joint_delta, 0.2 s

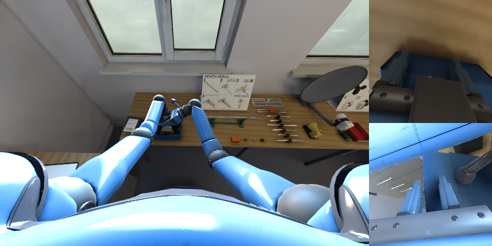R joints -19 27 74 58 -92 127, 521 141 229, -21 83 -52, 94 2 -35, 32. L joints -4 41 41 -1 -76 4, 676 180 70, 10 0 -99, 1 -100 0, 80. Torso joints 660. Base. Camera 101 2 873, 55 2 -83, 3 -100 0

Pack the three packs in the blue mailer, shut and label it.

R498489513495508494500 L500499502500499500500 B500500500
